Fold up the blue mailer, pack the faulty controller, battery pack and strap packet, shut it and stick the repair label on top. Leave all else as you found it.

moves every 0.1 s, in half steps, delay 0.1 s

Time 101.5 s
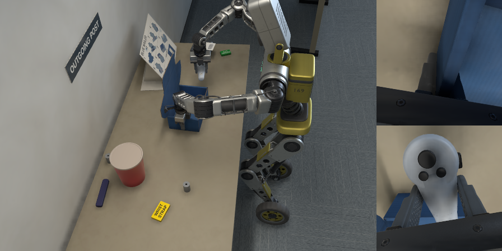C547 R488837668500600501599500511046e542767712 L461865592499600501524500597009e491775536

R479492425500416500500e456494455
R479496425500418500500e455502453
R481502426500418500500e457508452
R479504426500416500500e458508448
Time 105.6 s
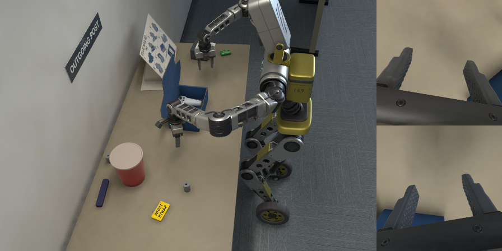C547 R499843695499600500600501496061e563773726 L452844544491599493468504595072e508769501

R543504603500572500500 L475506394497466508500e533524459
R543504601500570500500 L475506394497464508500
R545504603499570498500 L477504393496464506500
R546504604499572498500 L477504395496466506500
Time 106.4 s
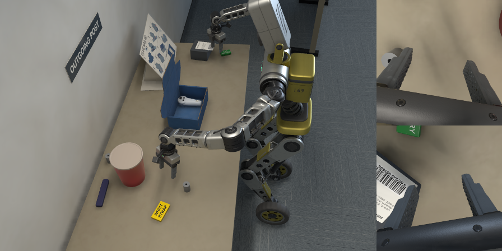C547 R517845737500600500551500414061e589778732 L443846501488598483427503569072e518776491

R537538571502548499500 L478506397497466508500
R531558546502528499500 L478512401496466506500e482508514
R520546522 L480536422497476503500e477512522
L484556444497486503500
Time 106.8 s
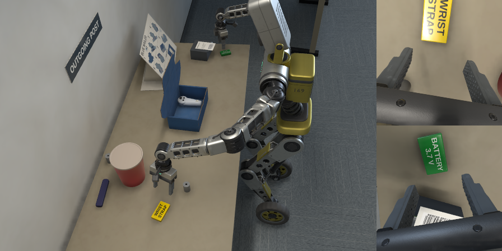C547 R524853750500600500522500402061e592781732 L439848480488597478413500548072e514778494

L490544470
L496516491
hold
hold
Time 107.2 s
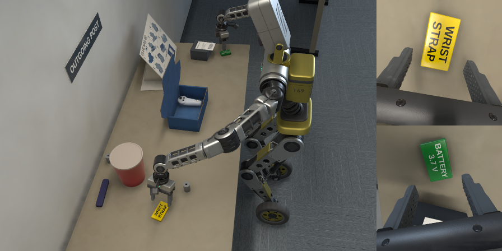C547 R524854750500600500522500402061e592781732 L437855474488597477411500545072e512781496

R513522501 L494522490
R526546505500502500500 L487544479
R528562506 L487556479
R519558503 L489552487
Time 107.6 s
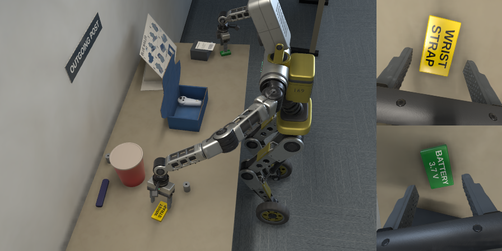C547 R528860751500600500521500402061e593782732 L436861471488597477411500545072e508786500

R509542501 L494538491
R503522501 L497522497
R500508500 L499508498
R500502500
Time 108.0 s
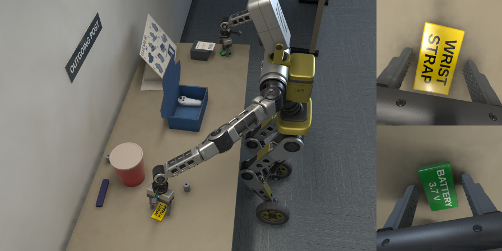C547 R530868751500600500521500402061e592783732 L434868470488597477411500545072e506791503

L500500500
R500500500500500500476 L500500500500498500475
hold
R500500500
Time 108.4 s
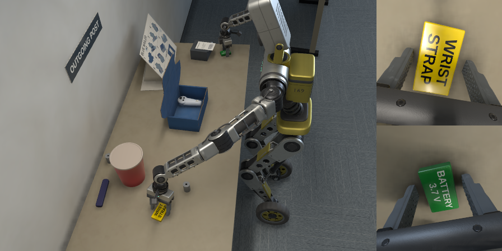C547 R530868751500600500521500402039e592783732 L434868470488596477410500545049e506791503

R500500500500500500496
hold
L500500500500502500497
L500500500500502500497
L500500500500500500497
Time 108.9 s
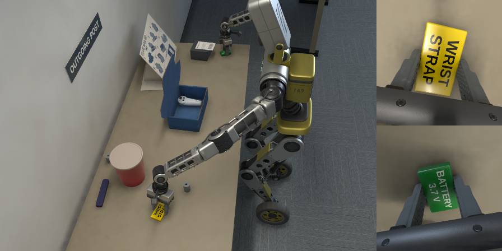C547 R530868751500600500521500402039e592783732 L434868470488596477411500545049e506791503

hold
R500492500 L501492502
R499456498 L505458507
R496420491500496500500 L508422514500502500500
R488416470500482500500 L513420533500510500500
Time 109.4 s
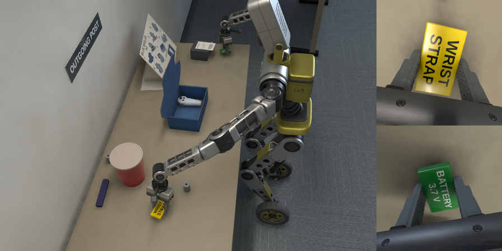C547 R529857750500600501524501403039e595782731 L435857472487596477411500546049e509784499

R478436444500466500500 L520442555500520500500
R464456422500452500500 L526464571502530499500
R459468409500444500500 L531476582502536499500
R459474402500440500500 L532482591500538500500
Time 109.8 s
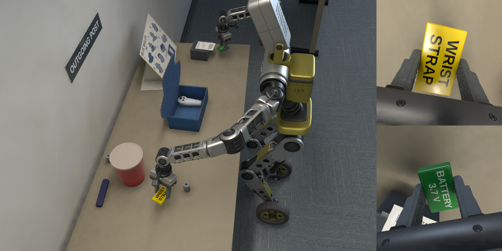C547 R523849735499600501552501415039e594781732 L440850485483596480422499562049e519778490

R459474402499440498500e459484499 L531484593500538500500e525490481
R459474402499440498500e448478499 L530484591500536500500e519488488
R456474401498440501500e445476496 L532484591501536497500
R458474400498442501500 L532484591501538497500
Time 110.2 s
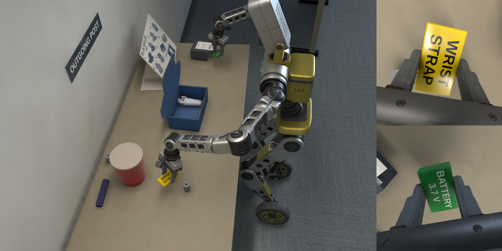C547 R514843715500600501584501446039e584777731 L447847505478596485441500581049e523776487

R459474402500442500500 L532484591500538500500
R458476400500440500500 L532484591500536500500
R456480401500440500500 L531482589500536500500
R456486401499442498500 L532482591502538499500
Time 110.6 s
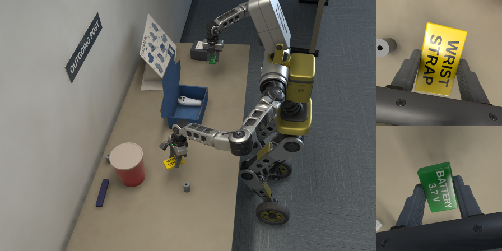C547 R505838693500600501599501487039e568773728 L453843524475596490465500594049e524775487

R456488401500442500500e417480464 L532484591502538499500e486484512
R458492400498440501500e418478457 L534484590499536498500
R458496400498440501500 L534482590500536500500
R456500401500442500500 L534484590500538500500
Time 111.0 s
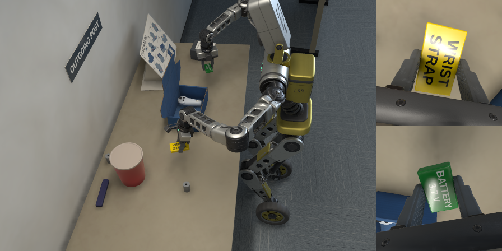C547 R496836672500600501595500530039e550769719 L460839544473596498492500600049e520772490

R456502399500442500500 L532484591502538499500
R456504399498442501500 L532484591502538499500
R456504399498440501500 L531484584500534500500
R457504399500440500500 L521490552500522500500
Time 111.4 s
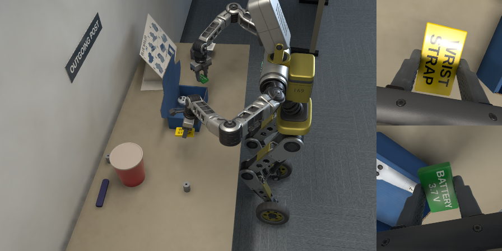C547 R486837648500600500569500572039e534770704 L468835564474596505521501598049e513769496

R457504399500440500500
R457502399500442500500e448504413
R455504404499444503500 L499500498
R445514427499454503500
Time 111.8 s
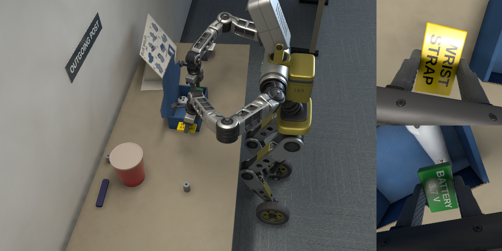C547 R477838627500600500534500594039e522772685 L468835565474596506523500597049e512768497

R439524455500466500500
R458518480500482500500
hold
hold
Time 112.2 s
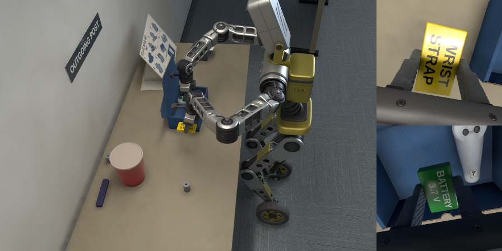C547 R470841622500600501523500597039e518776675 L468835565474596506523500597049e512768497

hold
hold
hold
R489540504
R477582507
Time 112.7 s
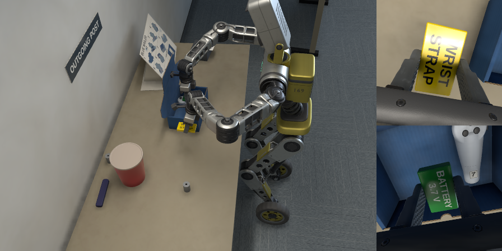C547 R469844623500600500523500597039e518778675 L468835565474596506523500597049e512768497

R483606507
R494600502
R500578500
R500550500
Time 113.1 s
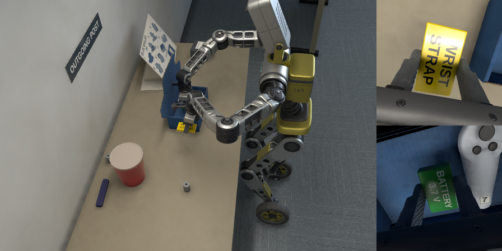C547 R467863624500600501523499597039e517789671 L468835565474596506523500597049e512768497

R498524501
R500508500500500500510
hold
R500500500
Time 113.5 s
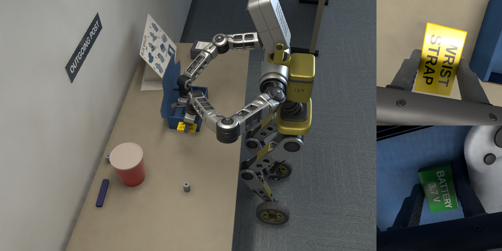C547 R467868624500600500523500597049e517791670 L468835565474596506523500597049e512768497

hold
hold
hold
R500456500
R502412499
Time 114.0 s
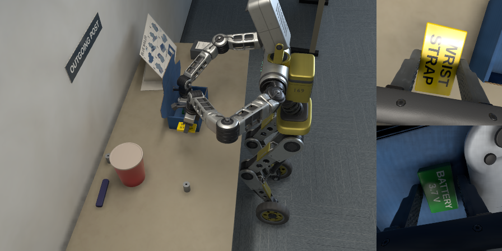C547 R467865624500600500523500597049e517789671 L468835565474596506523500597049e512768497

R508392499
R519400499499502498500
R534412515495516493500
R546426533489532487500
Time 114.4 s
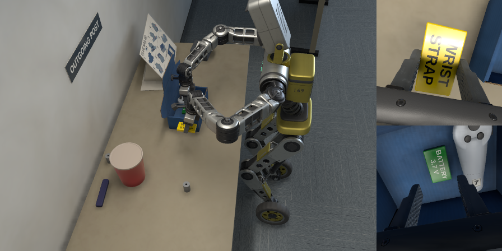C547 R472841626502600498531501595049e519778677 L468835565474596506523500597049e512768497

R553438552484546481500e534466581
R557444563480554478500e545474592 L501500508
R555448567480558476500e552488591 L508500546e472482537
R546448566479560474500 L516498588
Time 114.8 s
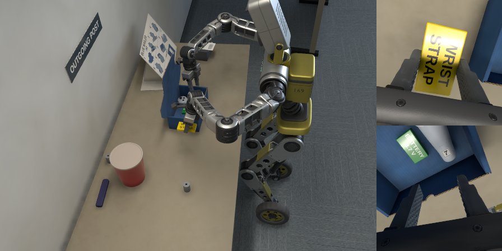C547 R482830637512598483561506579049e527772696 L468835568474596506523500597049e510767500

R527448562477560475500 L518498611
R508446559477560479500 L518500611
R485446553473560485500 L520500610
R464446551469560493500 L517502607e461486602
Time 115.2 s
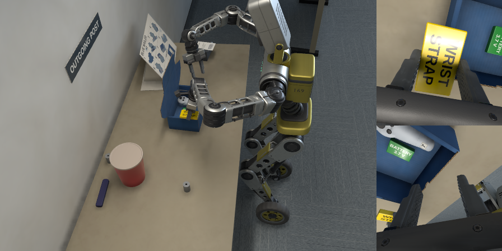C547 R483817651512589456592507539049e538772709 L473835595474596506523500597049e498763520

R443446546469558497500 L496512592
R427444544469558497500 L474520571
R418446543469558497500 L476516537
R417452540471556498500 L490506513
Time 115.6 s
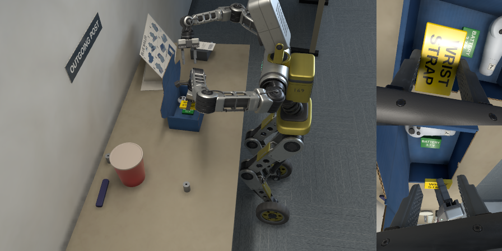C547 R470807659493578438600509500049e542774713 L469838607474597506523500597049e493764535

R432480514478544500500
R449510486485526500500
R471518481494512500500
R490506491498504501500
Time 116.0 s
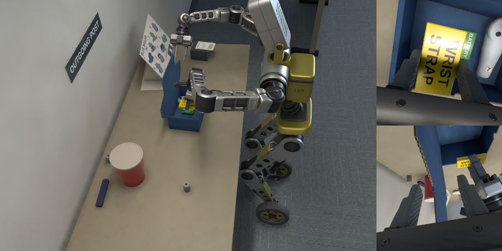C547 R458806659479571432597506477049e540776712 L469838607474596506523500597049e493764535

hold
hold
L489546500
L481590501
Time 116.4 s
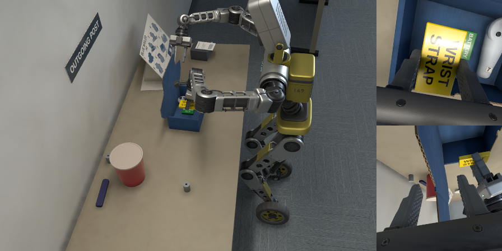C547 R459806659479571432597507477049e540776712 L469841607474596506523500597049e493766536

L486614501
L494608500
L500586500500500500500
L500560500
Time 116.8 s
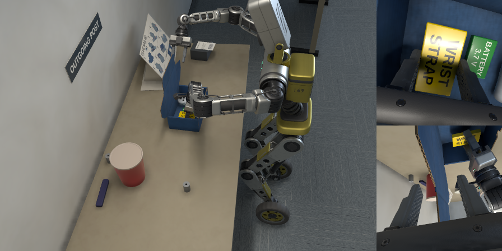C547 R459806659479571432597507477049e540776712 L467863607474597506523500597049e490778540

L500530500
L502510499500500500510
hold
L500498500
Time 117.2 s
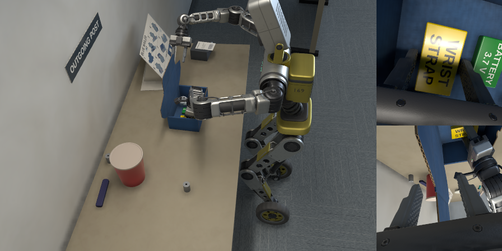C547 R459806659479571432597507477049e540776712 L467867607474596506523500597059e490781541

hold
hold
hold
L500454500e502466495
L502410499
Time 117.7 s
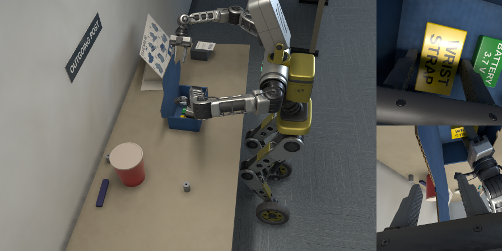C547 R458806659479571432597507477049e540776712 L467861607474596506523500597059e490778540

L509392496
L516402491501498497500
L512424480509484484500
L502450467518470469500
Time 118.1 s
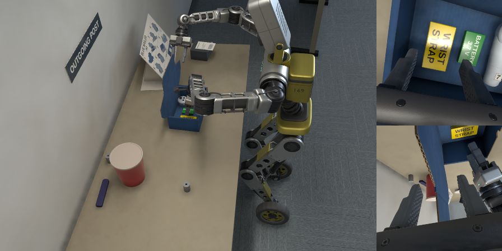C547 R459806659479571432597507477049e540776712 L469843605478597507518497598059e493768533

L491470456526458457500
L488480453529450450460
L483484453531448447460
L481484454531448447460
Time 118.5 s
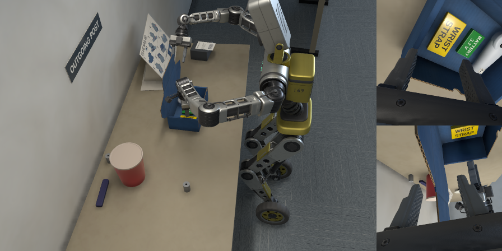C547 R459806659479571432597507477049e540776712 L466838594510595529474475593019e497773519

L481482454531448447471
L480480454531448449500
L477480458531448449500
L476478462531448449500
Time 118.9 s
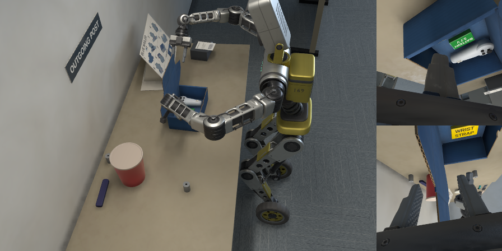C547 R459806659479571432597507477049e540776712 L462834586526581553436473572000e501780509

L474478467531448447500e517524474
L471478471531448449500e516520476
Re497494499 L465478471537448457500
L453476469543448468500
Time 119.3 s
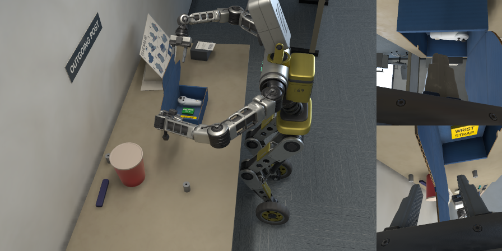C547 R459806659479571432597507477049e540776712 L456829579525554580408488536000e506785503

L439472472549446483500
L430472481553444494500
L427472490556442499500
L428474498554444500500
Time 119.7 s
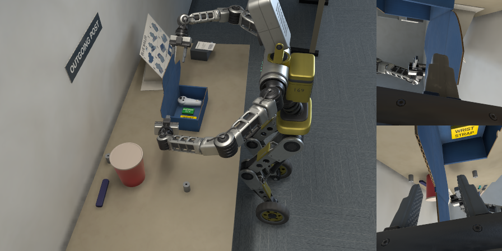C547 R459806659479571432597507477049e540775712 L442823575491518598401490492000e512794497

L438482523541456501500
L452488543528472500500
L474492536513486499500
L491498514504494500500
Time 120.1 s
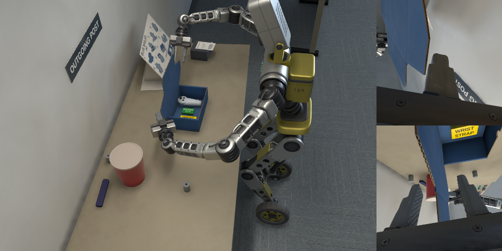C547 R459806659479571432597507477049e540775712 L432820580468497595406495468000e512801499

hold
R500500500
R499504498
R496522478499500498500
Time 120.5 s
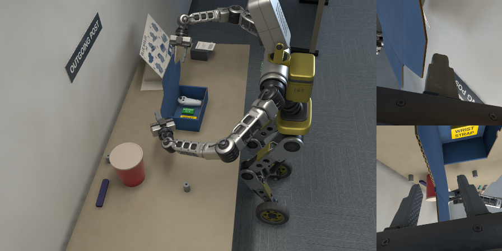C547 R458807659479571432597507477049e540775712 L432820581468496595406494467000e512801499

R492542458
R488552449499502498500
R485548452
R490532470
